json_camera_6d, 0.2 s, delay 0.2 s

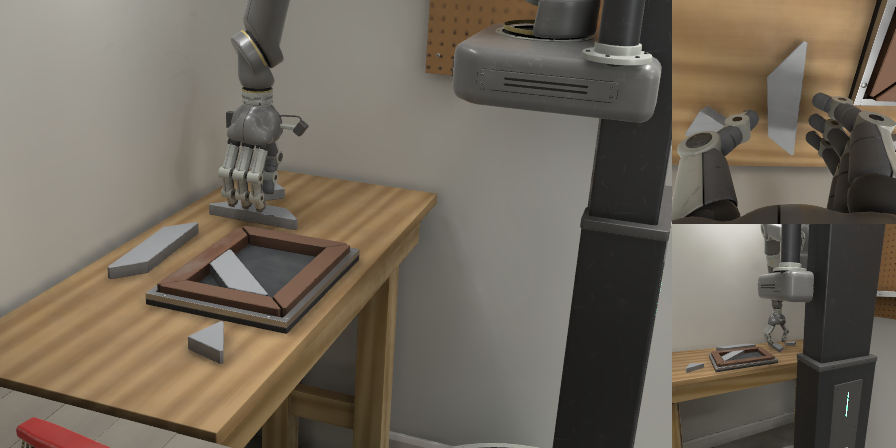R -154 -65 1807, -3 93 36, -39 32 -86, 69, tips 0 -47 176, 30 45 178, 0 45 178, -30 45 178. Camera 639, 3 -94 -35
{"arm": {"position": [-0.154, -0.065, 1.807], "rotation": [0.919, 0.165, -0.359, -0.394, 0.316, -0.863], "gripper": 0.069, "thumb": [0.000, -0.047, 0.176], "index": [0.030, 0.045, 0.178], "middle": [0.000, 0.045, 0.178], "ring": [-0.030, 0.045, 0.178]}}

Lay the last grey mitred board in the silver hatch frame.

{"arm": {"position": [-0.154, -0.040, 1.816], "rotation": [0.918, 0.165, -0.360, -0.395, 0.316, -0.863], "gripper": 0.053, "thumb": [0.000, -0.039, 0.176], "index": [0.030, 0.037, 0.178], "middle": [0.000, 0.036, 0.178], "ring": [-0.030, 0.037, 0.178]}}
